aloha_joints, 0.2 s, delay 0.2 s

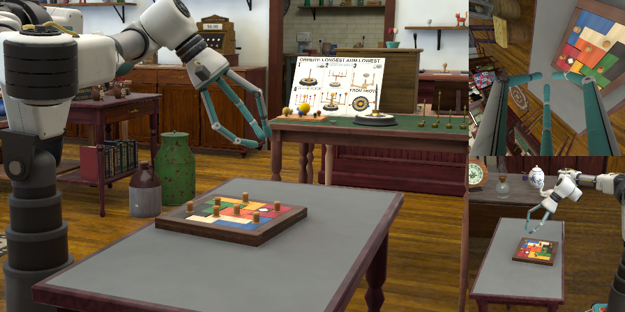R joints 85 45 -82 142 48 -88 -68, 559 -47 968, 59 18 -79, -79 35 -51, 23, tips 0 -18 199, 15 9 199, -16 9 199. Torso joints 283. Base. Camera 872 -1248 1166, -29 94 -19, 96 29 0
[1.486, 0.786, -1.434, 2.480, 0.846, -1.544, -1.189, 0.13, 0.000, -0.018, 0.199, 0.015, 0.009, 0.199, -0.016, 0.009, 0.199, 0.283, 0.000, 0.000, 0.000]

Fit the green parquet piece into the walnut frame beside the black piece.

[1.472, 0.788, -1.450, 2.490, 0.755, -1.534, -1.181, 0.14, 0.000, -0.017, 0.199, 0.016, 0.010, 0.199, -0.015, 0.009, 0.199, 0.283, 0.000, 0.000, 0.000]
